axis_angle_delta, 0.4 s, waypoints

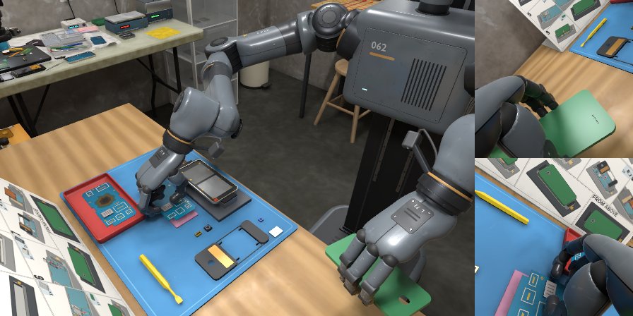R 650 -245 822, -5 1 -100, 96 -27 -5, 11, tips 17 27 108, 26 66 109, 6 44 75, -13 40 67. L 570 164 911, -1 1 -100, -94 34 1, 67, tips 17 -6 124, 27 -90 125, 6 -90 125, -16 -90 121. Camera 933 226 1355, -58 -54 -61, -67 74 -1

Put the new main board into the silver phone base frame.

right position: -0.1 0.0 -0.4; thumb: 0.0 -0.1 0.0; index: 0.0 0.0 0.0; middle: 0.0 0.0 0.0; ring: 0.0 0.0 -0.1
left position: 0.0 0.0 0.0; gripper: 5.2; thumb: 0.0 -1.3 0.0; index: 0.2 0.7 0.0; middle: -0.1 0.4 -0.1; ring: -0.2 0.1 0.0
